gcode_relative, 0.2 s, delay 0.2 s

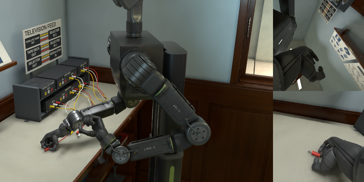R 421 -164 -2, 33 43 -84, 79 -61 0, 10, tips 15 23 90, 15 56 91, 6 36 62, -8 34 55, -18 33 50. L 286 156 291, 91 3 41, 17 89 -43, 11, tips 14 -23 91, 14 -56 92, 6 -37 63, -8 -34 56, -18 -33 50. Base. Camera 345 1395 892, -20 -91 -36, -98 21 3

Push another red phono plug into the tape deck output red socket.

T1 G91 G1 X0.0 Y0.0 Z0.0 A0.0 B0.0 C0.0 S4.0
T1 M100 (thumb) 0.1 4.1 -0.2
T1 M100 (index) -0.2 -5.1 -0.1
